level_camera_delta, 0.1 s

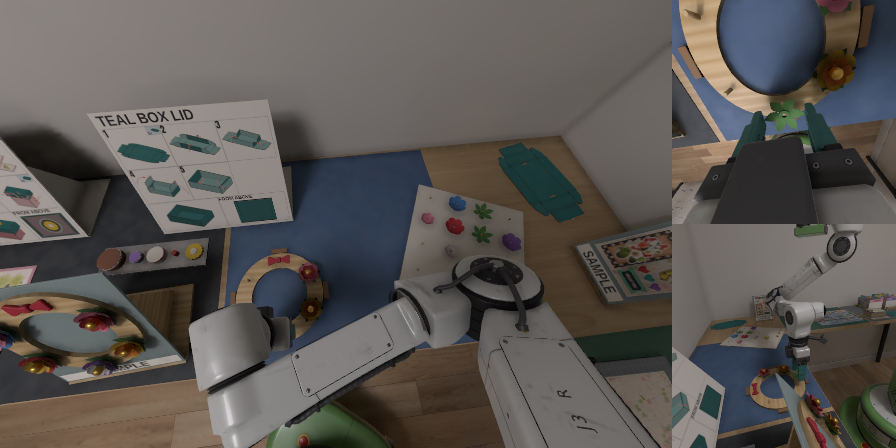R -127 524 -18, 0 100 0, 99 0 13, 57. Base. Head 29 66. Camera 575, 0 91 41, 100 0 0

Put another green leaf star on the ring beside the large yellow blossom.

R500506500500500500499 B500500500
